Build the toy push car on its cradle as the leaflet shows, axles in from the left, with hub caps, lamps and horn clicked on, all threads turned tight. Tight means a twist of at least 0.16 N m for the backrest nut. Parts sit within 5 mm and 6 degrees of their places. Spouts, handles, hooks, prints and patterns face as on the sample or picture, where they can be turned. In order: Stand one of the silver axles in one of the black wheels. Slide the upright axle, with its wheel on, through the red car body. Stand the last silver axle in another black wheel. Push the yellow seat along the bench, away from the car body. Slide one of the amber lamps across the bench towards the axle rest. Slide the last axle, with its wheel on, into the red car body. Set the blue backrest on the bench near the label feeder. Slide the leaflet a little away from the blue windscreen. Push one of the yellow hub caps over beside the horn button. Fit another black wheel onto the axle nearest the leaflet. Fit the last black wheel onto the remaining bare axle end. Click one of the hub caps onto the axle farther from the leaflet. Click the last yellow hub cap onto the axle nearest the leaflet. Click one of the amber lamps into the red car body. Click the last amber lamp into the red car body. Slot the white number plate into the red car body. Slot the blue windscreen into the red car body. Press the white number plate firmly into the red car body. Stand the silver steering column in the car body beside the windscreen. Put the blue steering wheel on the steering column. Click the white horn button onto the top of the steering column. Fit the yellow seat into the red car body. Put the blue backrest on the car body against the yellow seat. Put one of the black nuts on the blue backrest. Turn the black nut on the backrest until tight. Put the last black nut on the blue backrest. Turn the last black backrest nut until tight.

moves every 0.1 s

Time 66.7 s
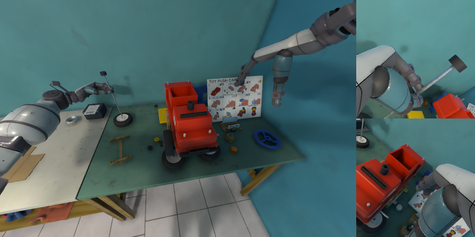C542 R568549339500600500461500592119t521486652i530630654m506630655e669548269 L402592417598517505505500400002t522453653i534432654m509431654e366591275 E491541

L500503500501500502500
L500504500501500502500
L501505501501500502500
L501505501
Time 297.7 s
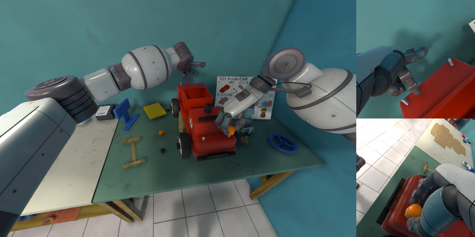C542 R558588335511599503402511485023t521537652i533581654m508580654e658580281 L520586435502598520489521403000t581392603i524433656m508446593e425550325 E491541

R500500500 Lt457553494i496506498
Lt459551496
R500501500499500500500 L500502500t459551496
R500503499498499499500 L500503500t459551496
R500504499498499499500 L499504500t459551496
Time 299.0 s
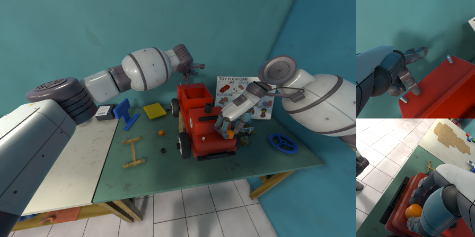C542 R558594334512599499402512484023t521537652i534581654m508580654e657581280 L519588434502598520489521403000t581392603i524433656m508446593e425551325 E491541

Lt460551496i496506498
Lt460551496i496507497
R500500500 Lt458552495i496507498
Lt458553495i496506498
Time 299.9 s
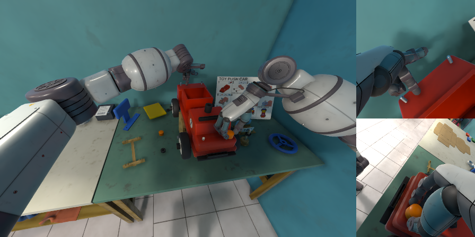C542 R558594334512599499402512484023t521537653i534581654m508580654e657581280 L519588434502598520489521403000t581392603i524432656m508446593e425551325 E491541

R500503500 L500502500t459551496
R501505500 L500504500t459551496
R501507500 L500505500t460551496i496506498
R500510500 L500505501t460550496i496506498
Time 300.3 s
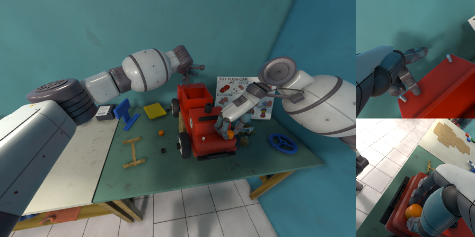C542 R559594335512599500402512484023t521537653i534581654m508580654e658581280 L520589435502598521489521403000t581392603i524433656m508446593e425552325 E491541

R500511500 L500506501t458552495i496507497
R501513500t504532488i498484495m500486494 L500508501t458552495
R501515501 L500509502t459551496i497508497
R501501502 L500502502t459551496i497512496
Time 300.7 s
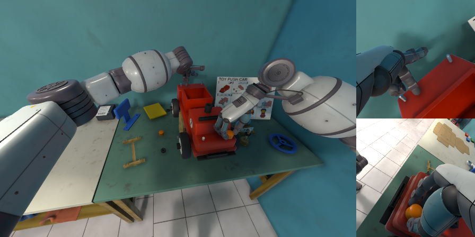C541 R559595335512599500402511484023t521536652i534580654m508579653e658582280 L520589435503598521489522403000t581392603i524432656m508446593e425552325 E491541

Lt459551496i497510496
Lt457553494i498512495
Lt457553494i497508496
Lt458552495i497507497
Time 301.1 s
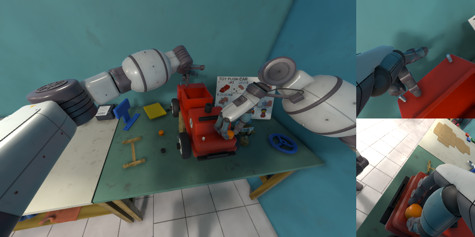C542 R559594335512599499402511484023t521537652i535580654m508580654e658581280 L519589435502598521489521403000t582392603i525437654m508446593e425552325 E491541

Lt458552495i498506497
R500500501500500500500 Lt458552495
Lt456554493
Lt455555493
Lt457554494i499506497
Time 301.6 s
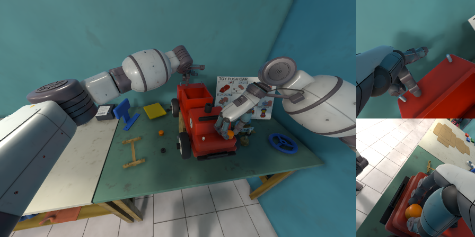C542 R559594335511599499402511484023t521537652i535580654m508580654e658581280 L519589435502598521489521403000t582392603i525437654m508446593e425552325 E491541

Rt502523493i498489497m500489496 L501499500t457554493
Rt501507498i499497499m500497499 L501493500t456554494
Rt500499500i500501500m500501500 L500485501t454555493i498503498
R500501500 L499479500t454556492i498497500
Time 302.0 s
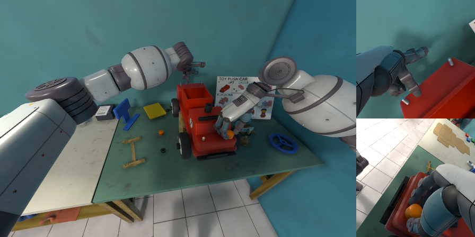C542 R558594335511599499402511484026t521535652i535582655m509581654e658581280 L519585435502598520489521403000t582392603i525438654m508446593e425551325 E491541

Rt500499500m500501500 L500478500t455554493i498496500
Ri500501500m500501500 L500482500t455554493i498497500
R500498500t500497500i500503500m500504500 L500488500t455554493i499499500
R500489500t500492500i499508500m500508500 L500496499t455555493i499499499
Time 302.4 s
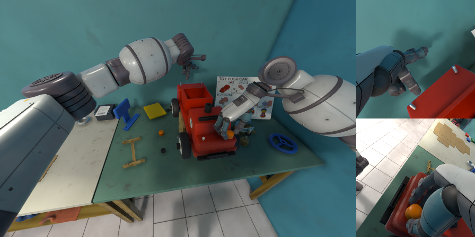C542 R558593334512599499402511484031t521533653i535584655m509584654e657581280 L519579434502598520489521403000t581392603i525433656m508446593e425547325 E491541

R500479500t500490500i499509500m500510500 Lt453556492i499499500
R500477500t500493501i499506500m500506501 Lt453557492i499499500
R500482500 L500500500t454555493
R500491500 Lt454555493i499499499
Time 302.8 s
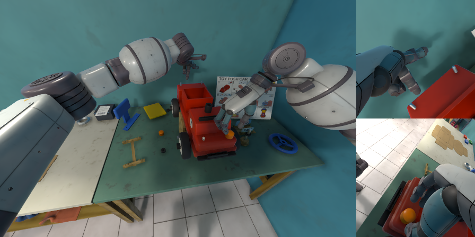C542 R559585334512599500402511484046t521525653i534591655m509591655e656579283 L519579434502598520489521403000t581392603i524431656m508446593e425547325 E491541

Lt454555493i499499499
Lt452557492i499499500
R500500500 Lt452557492
Lt455553495i500498500
Lt455555507i499488501m500500506
Lt451566531i500470502m499495527
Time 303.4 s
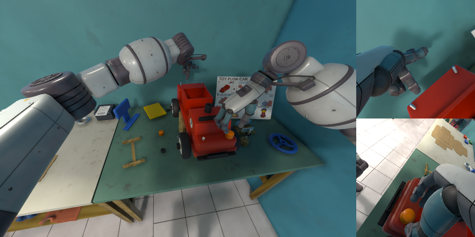C542 R559585334512599499402512484046t521525654i534591655m509591655e656579283 L519578434502598520489521403000t580393605i524429657m508446594e425547325 E491541

Lt454581540i503451500m499467552
Lt451606542i505451496m500438554
Lt449627542i506463494m502430533
Lt446626547m502458510
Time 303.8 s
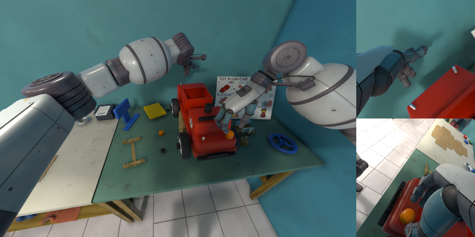C542 R559585334512599499402511484046t521525654i534591655m509591655e656579283 L519579434502598520489521403000t581392602i528378656m508392655e425547325 E491541

Lt444631543i503490497m501478500
Lt450627543
Lt449625544
Lt450625543i501496498
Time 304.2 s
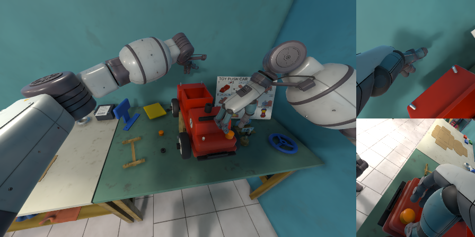C542 R559585334512599499402511484046t521525654i534591655m509591655e656579283 L519579434502598520489521403001t580392604i531371654m509370655e425547325 E491541

Lt448626543i501497499
Lt445626543
Lt449625544
Lt445624544i501497499
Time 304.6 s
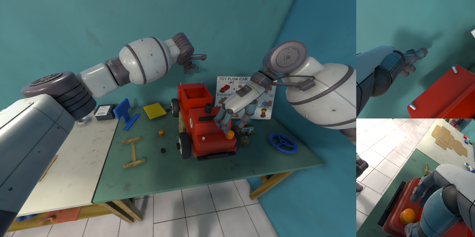C542 R559585334512599499402511484046t521525654i534591655m509591655e656579283 L519579434502598520489521403003t579392605i532369653m509370655e425547325 E491541

Lt446629542
Lt445628542
Lt446627542
Lt446630541
Lt445630541
Lt447628542
Lt446628541
Lt451625542
Lt446625543
Lt446629541
Lt449625543
Lt450625542i501499499
Lt446627542
Lt444628542
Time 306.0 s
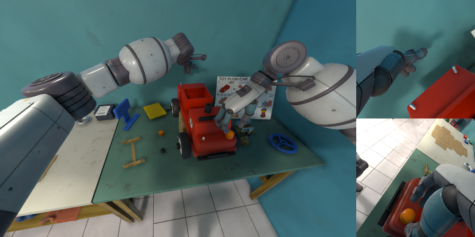C542 R559585334512599499402511484046t521525654i534591655m509591655e656579283 L519579434502598520489521403002t579392605i533370654m509370655e425547325 E491541

R502498501500501500500 L498501498t443611546i501498500m500502500
R507490505500504501500 L490502490499503501500t444589543i501500500m500505500e484498496
R514480509500509502500 L480503481497507501500t444589542i500503501m500508500e468500490
R522474511500514503500 L469505471496512501500t443590543i500507502m500510500e455504485
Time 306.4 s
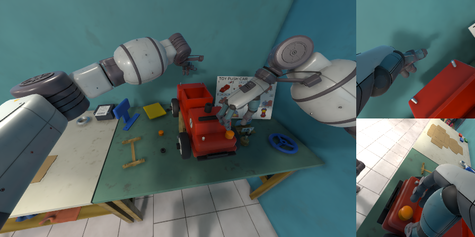C542 R561581336510599499401510490046t521525654i534591655m509591655e657577282 L515579430502598519484519403000t579392605i533373655m509375655e419547323 E491541

R529474512500517503500 L463508464496515501500t443590544i500506501m500511500e446507479
R535484512501519502500 L460514462496517502500t440591547m500512500
R538497512501519501500 L461519463496518502500t441591546i500501500m500512500
R537509513502518499500 L463526465496518501500t440592548i500501501m500511500
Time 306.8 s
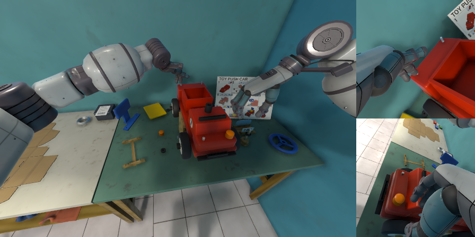C542 R575574341506600497402506516046t521525654i534591655m509591655e667566269 L500585415503599514462514409000t580391603i533380656m509389655e397551314 E491541

R533516514502516498500 L465532468495517501500t441591546m500511500e459516473
R523515511502512498500 L468538472495515501500t440592548i500501500m500511500e467516476
R514511507502508498500 L472543474495513501500t441591546i500499499m500511500e473518478
R507507504 L477548476495512502500t440592548m500505500e478521480
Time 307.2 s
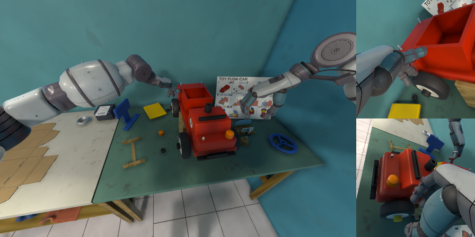C542 R585580346507600498406508535046t521525654i534591655m509591655e673556257 L486600403503600508443508419000t580392603i533383657m509402655e382559303 E491541

R502502502500501499500 L480549477496511502500t441591546m500505500e482520482
L483551478496509502500t440592548i501493498m500503500e486522483
R500500500 L485551480497508501500t446587547i500518503m500506500e488520484
L487549481497508501500t440593548i500515502m500502500
